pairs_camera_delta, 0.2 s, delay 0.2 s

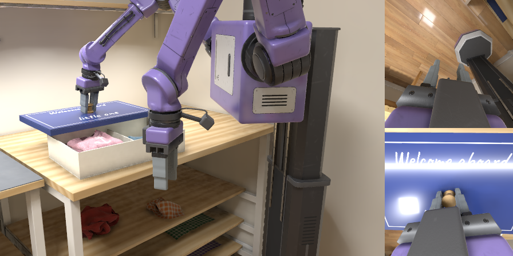R -392 -73 1401, -17 91 37, 56 -22 80, 31. L -58 110 804, -1 96 27, 30 -25 92, 45. Base. Camera 455, 1 -96 -27

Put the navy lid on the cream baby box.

R: position x=+23 y=+5 z=-19 rotation rx=+0.0 ry=+0.5 rz=+0.1 grip=-10 | L: position x=+0 y=+0 z=+0
